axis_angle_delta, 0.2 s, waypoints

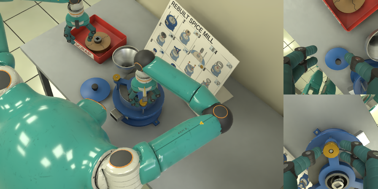R 368 -55 171, 0 0 -100, -67 74 0, 32, tips 0 -25 145, 12 24 146, -12 24 146. L 441 318 203, 0 1 -100, 66 -76 0, 49, tips 0 34 145, 12 -32 147, -12 -32 146. Base. Camera -293 -529 1382, 46 34 -82, 60 -80 1

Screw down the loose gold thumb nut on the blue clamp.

right position: 0.0 0.0 0.0; rotation: 0.00 0.00 1.00 27.6; gripper: 3.2; thumb: 0.0 0.0 0.0; index: 0.0 0.0 0.0; middle: 0.0 -0.1 0.0
left position: 0.0 0.0 0.0; gripper: 4.9; thumb: 0.0 0.0 0.0; index: 0.0 0.0 -0.1; middle: 0.0 0.0 0.0
base: 0.0 0.0 0.0
